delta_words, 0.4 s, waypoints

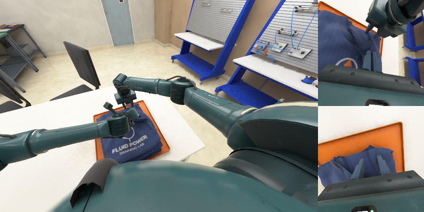R -196 495 473, -7 98 16, 90 -1 43, 37. L -157 437 356, -11 65 76, 84 -34 41, 4. Base. Camera 580, 0 72 69, 100 0 0

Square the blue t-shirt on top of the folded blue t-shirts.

R right 4 up 20 away 3 tipnear 1 tipleft 1 open 3 L right 0 close 3
